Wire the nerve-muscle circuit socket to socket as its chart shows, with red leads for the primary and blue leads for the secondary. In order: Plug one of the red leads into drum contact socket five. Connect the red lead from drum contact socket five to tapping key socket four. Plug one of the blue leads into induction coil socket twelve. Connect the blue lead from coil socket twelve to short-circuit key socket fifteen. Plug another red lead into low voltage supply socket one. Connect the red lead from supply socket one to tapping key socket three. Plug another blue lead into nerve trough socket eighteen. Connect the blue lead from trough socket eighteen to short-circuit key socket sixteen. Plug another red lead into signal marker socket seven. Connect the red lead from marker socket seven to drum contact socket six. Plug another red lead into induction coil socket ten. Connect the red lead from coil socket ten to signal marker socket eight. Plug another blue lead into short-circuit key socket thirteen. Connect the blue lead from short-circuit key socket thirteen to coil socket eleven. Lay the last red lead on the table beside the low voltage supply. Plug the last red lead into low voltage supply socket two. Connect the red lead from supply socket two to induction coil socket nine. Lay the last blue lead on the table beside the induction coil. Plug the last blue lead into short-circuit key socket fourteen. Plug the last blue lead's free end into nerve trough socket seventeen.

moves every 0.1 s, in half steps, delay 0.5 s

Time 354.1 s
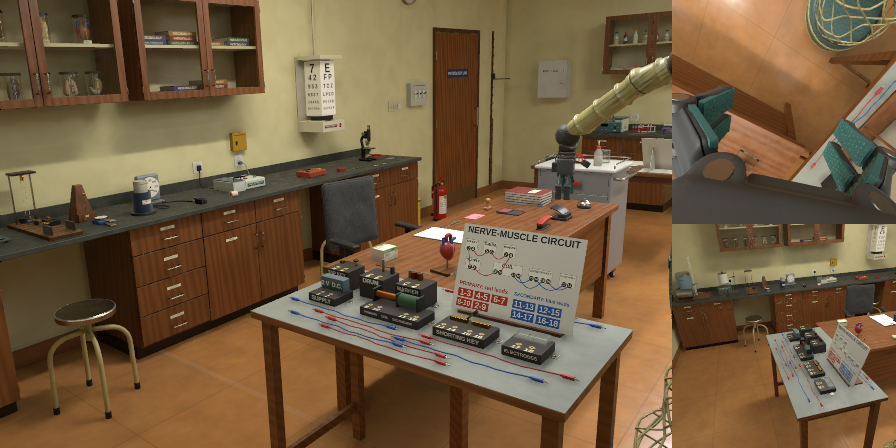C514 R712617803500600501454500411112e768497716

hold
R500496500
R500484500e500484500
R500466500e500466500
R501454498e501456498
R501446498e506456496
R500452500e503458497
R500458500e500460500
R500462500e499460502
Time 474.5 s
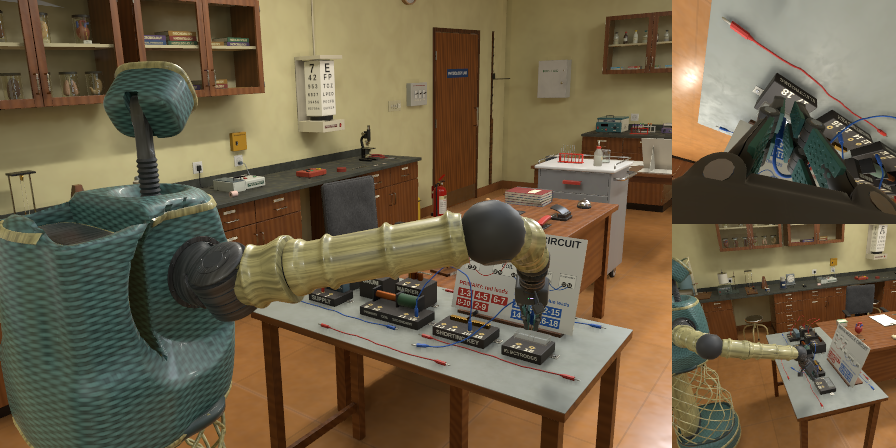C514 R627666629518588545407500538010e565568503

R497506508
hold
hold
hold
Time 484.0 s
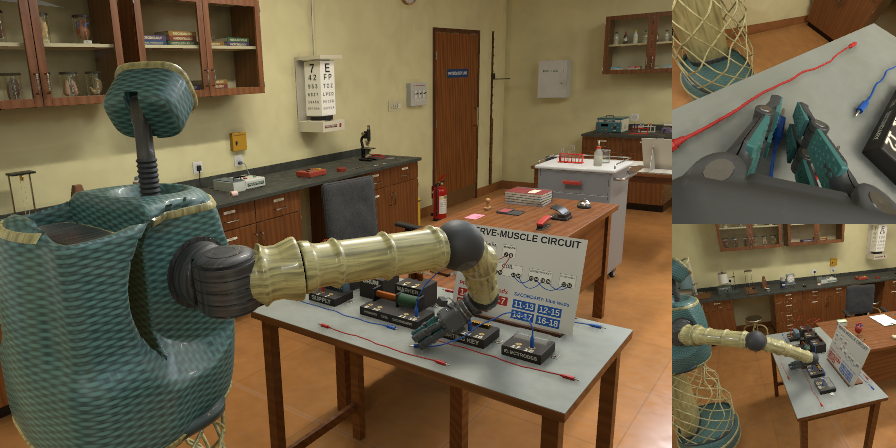C514 R556696668419559505507500600018e565594573

R497504501500500500494
R499504502501500498494
R499504502501500498494
R500502500
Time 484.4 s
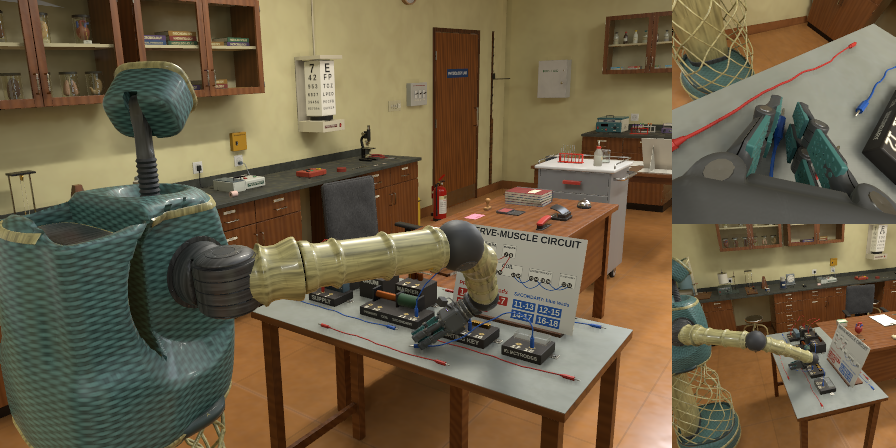C514 R556696668419559505507500600013e565594573

R500496500500500500500
R500488500
R498472499
R498456499e504478487
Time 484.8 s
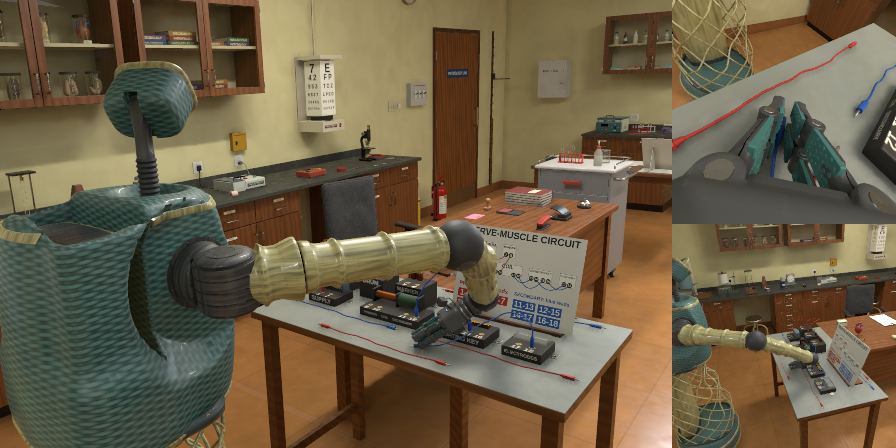C514 R556696668419559506507500600011e565594573

R500448500500496494500e502464488
R502448501500490487500e497452495
R504452501500486481500
R506458502499482477500
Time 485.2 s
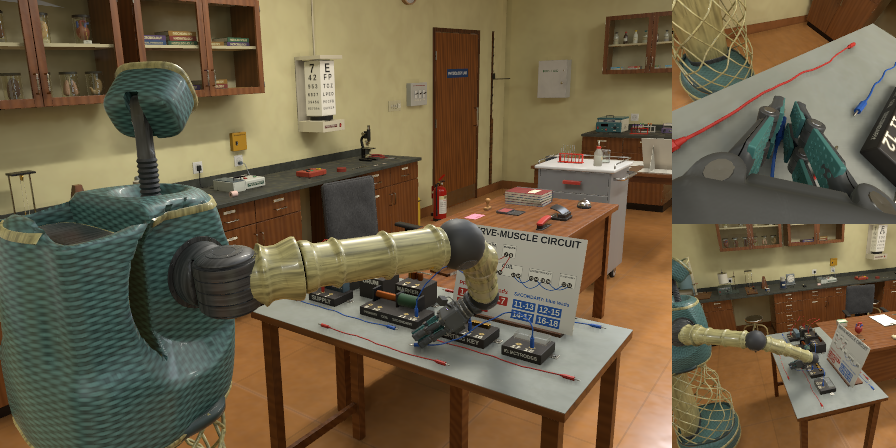C514 R556695668419559506507500600011e565593573

R506464500499480472500
R509466499501478471500
R511468498503478472500
R513472498504478470500
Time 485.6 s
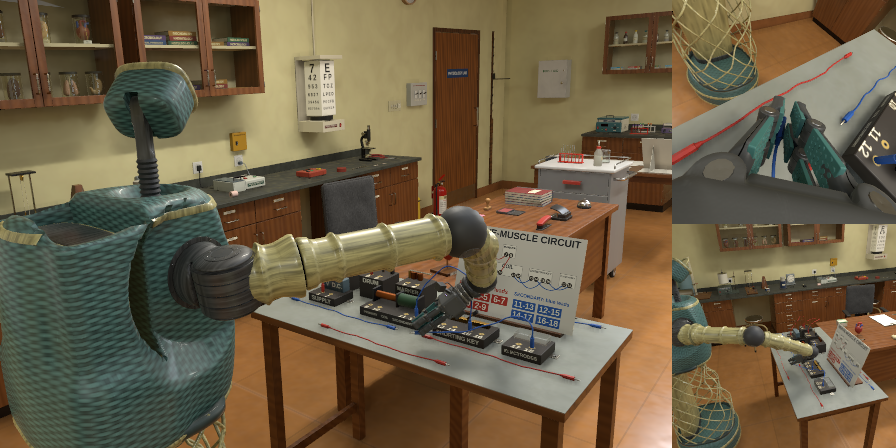C514 R557684668423564502502499600011e565585570

R518478496504478470500
R523480495506478470500
R527482494508478471500e491458490
R527484494510478472500e491460490
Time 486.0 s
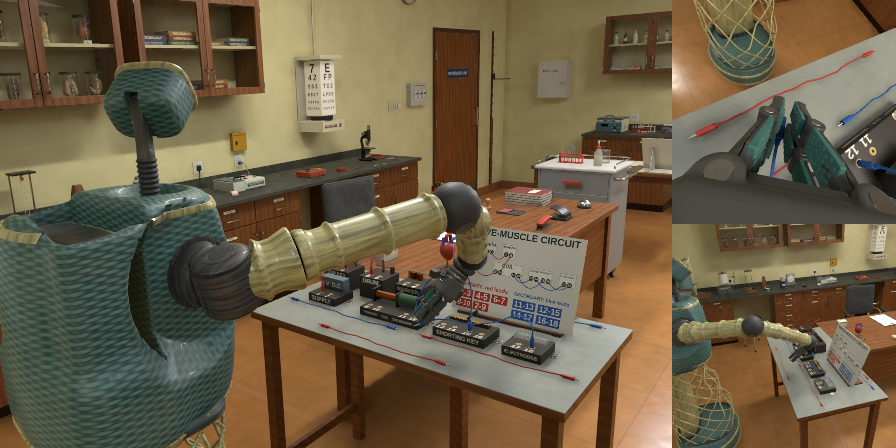C514 R559676668438578493487499599011e563572573

R527484494511478472500e490458486
R527484494511478472500
R528484493513478473500
R528486491513478473500
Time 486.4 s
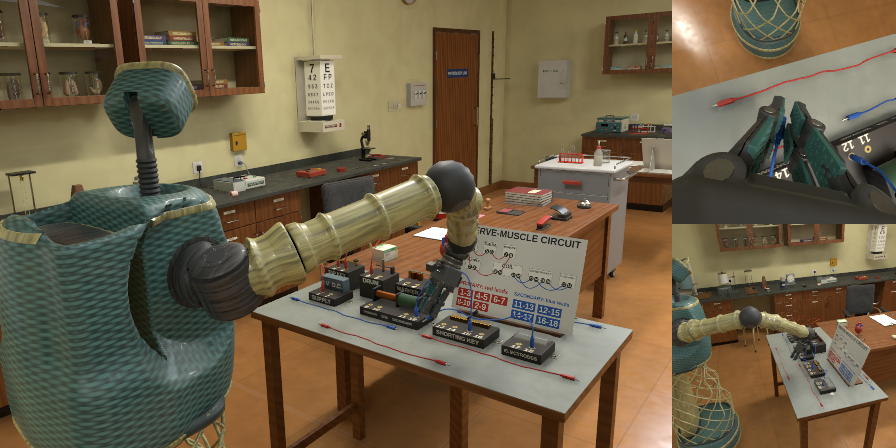C514 R564671667459590487471500596011e559560574

R532486487515480473500
R533486490517480474500
R533486490517480476500e498474461
R532486492518478477500e500476458
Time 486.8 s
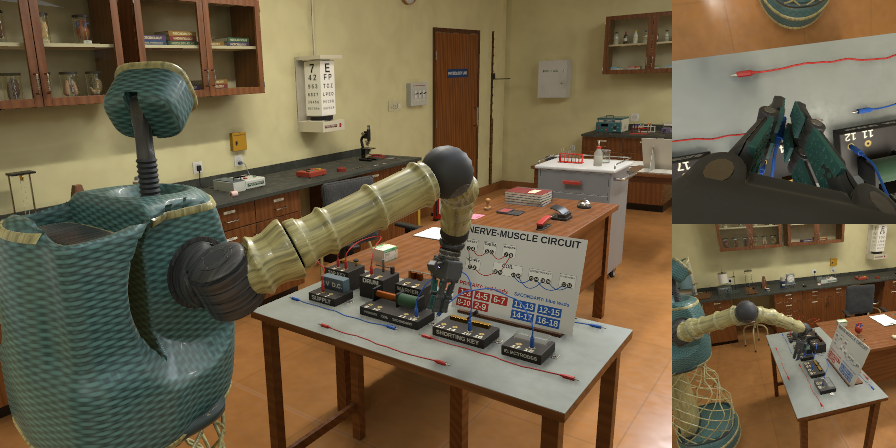C514 R570668665480598490455500589011e558551570

R535488491518478477500e500478458
R535488491520480477500e500480458
R534492493520480477500e501486458
R533494496522478480500e503490461
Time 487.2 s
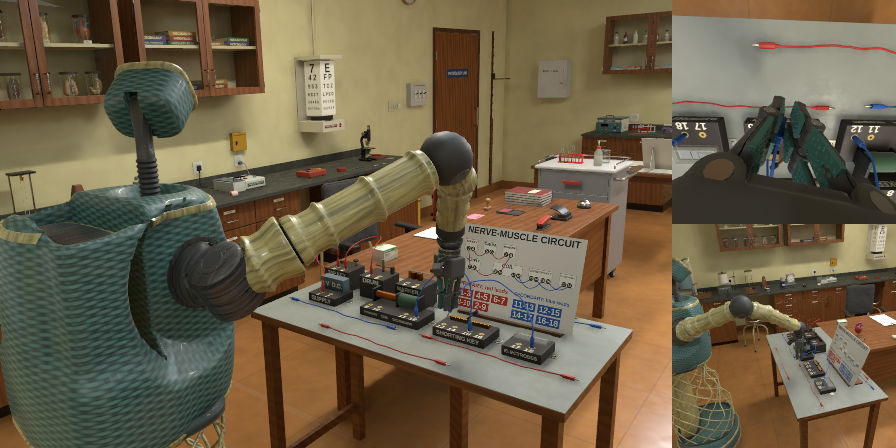C514 R577665663500600501441500581011e556543564

R534504499521478482500e505498466
R534512505523480482500e508506471
R533520507525480483500e510514478
R533524509524480485500e512520483
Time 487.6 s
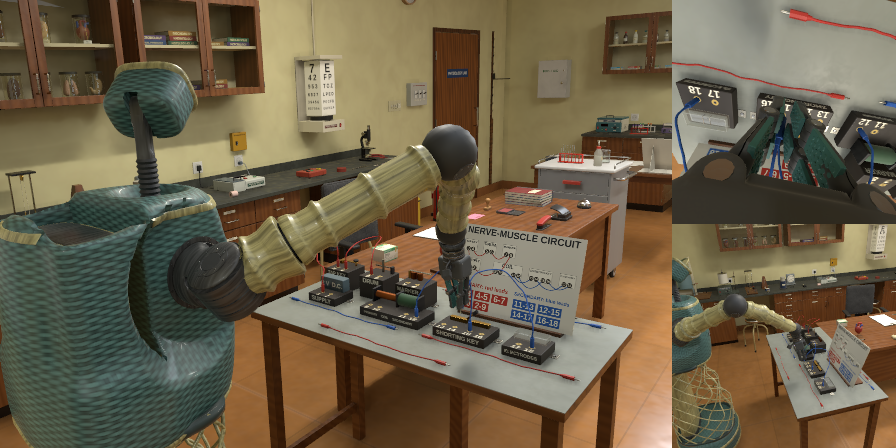C514 R585663661516597517428500570011e556539555

R530528512520484486500e514526490
R525534515516488489500
R519538513511492493500
R513532511505496497500
